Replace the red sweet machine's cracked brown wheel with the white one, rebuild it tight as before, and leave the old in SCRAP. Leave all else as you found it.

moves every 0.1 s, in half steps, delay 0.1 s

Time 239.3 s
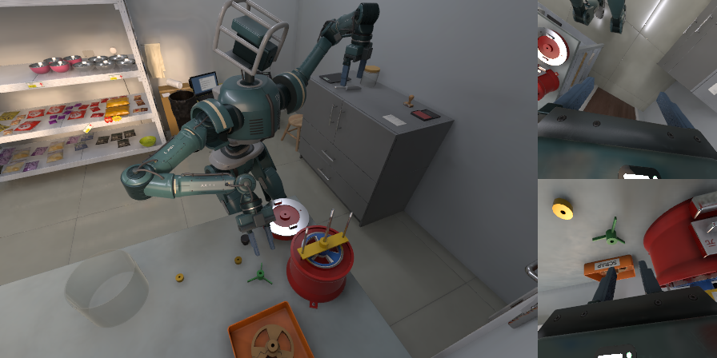C542 R497672357529574439590500543040e408622383 L580588495500600500569500572110e569560564

R469546499
R484524500
hold
R500500500
hold
R501502496
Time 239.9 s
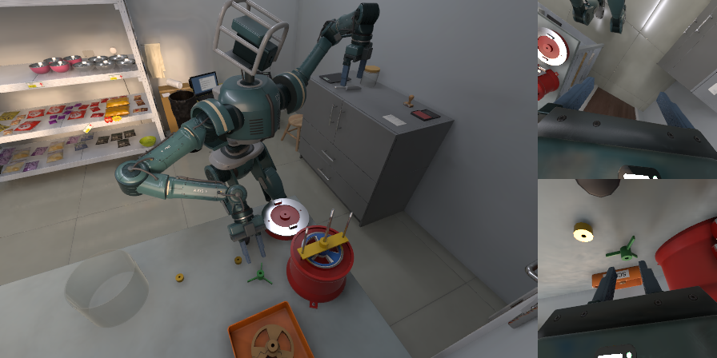C542 R491680357530575440590499544040e402622387 L580588495500600500569499572110e569560564

R506516485
R512532474
R515538467498500502500
R515538469
R510530476
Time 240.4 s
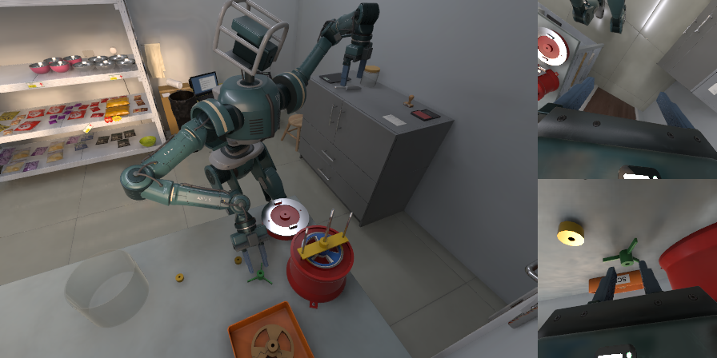C542 R494687351529574440590501544040e406625385 L580588495500600500569499572110e569560564

R508518485
R503508493
R502502498
R500500500
R500500500500500498460
hold
